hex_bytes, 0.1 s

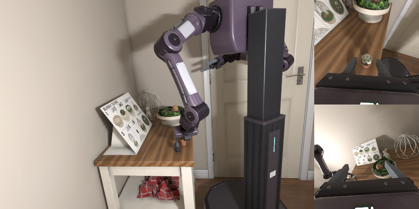R 334 68 1221, -95 23 -23, -12 40 91, 110. L 92 393 827, -6 65 76, 100 0 8, 58. Base. Camera 448, -3 24 97, 99 12 0

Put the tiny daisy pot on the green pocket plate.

8008008008008008000007E780583D7FD801808D71800800800
